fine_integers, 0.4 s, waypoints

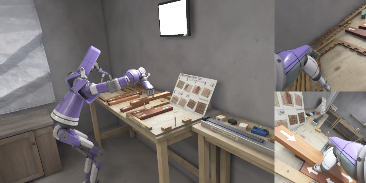R 497 -504 144, 0 1 -100, 1 -100 -1, 26, tips 17 19 124, 15 74 125, 6 45 63, -10 43 56. L 438 343 152, 0 0 -100, -100 0 0, 96, tips 15 12 123, 21 -106 124, 4 -106 125, -13 -107 122. Base. Camera -374 -1965 703, 44 85 -28, 87 -48 -10
49713,-50443,14374,-31350,-221,-22,2600,1667,1863,12439,1491,7428,12531,634,4497,6255,-1001,4273,5590,43808,34264,15175,22199,-22211,15,9600,1508,1200,12308,2107,-10569,12422,399,-10624,12529,-1252,-10687,12155,0,0,0

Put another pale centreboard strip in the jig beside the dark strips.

50277,-62260,14154,-31436,-223,-124,1096,1763,4210,11839,1745,5124,11922,633,4449,6318,-998,4242,5582,43808,34262,15154,22197,-22215,2,9600,1508,1200,12308,2107,-10569,12422,399,-10624,12529,-1252,-10687,12155,-1,-9,-2
